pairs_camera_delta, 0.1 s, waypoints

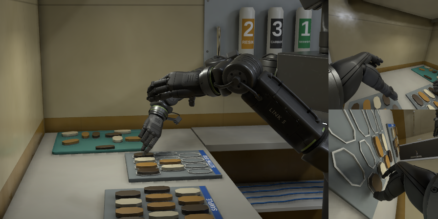R -64 132 1555, -52 85 9, 12 18 -98, 28, tips 13 11 105, 13 67 106, 6 36 58, -8 34 50, -18 33 46. L 18 -30 1112, -30 47 83, 94 30 17, 81, tips 13 10 103, 18 -89 104, 3 -89 105, -11 -90 102, -24 -88 86. Base. Camera 1256, 0 -98 -19

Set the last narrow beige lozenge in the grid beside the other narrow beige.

R: position x=+0 y=-11 z=-2 thumb thumb_x=+0 thumb_y=-1 thumb_z=+0 index index_x=+0 index_y=+0 index_z=+0 middle middle_x=-1 middle_y=+1 middle_z=+4 ring ring_x=+0 ring_y=-1 ring_z=+5 little little_x=+0 little_y=+0 little_z=+1 | L: position x=+0 y=+0 z=+0 rotation rx=+0.0 ry=+0.0 rz=+0.1 | base forward=+0 left=+0 turn_left=+0.0
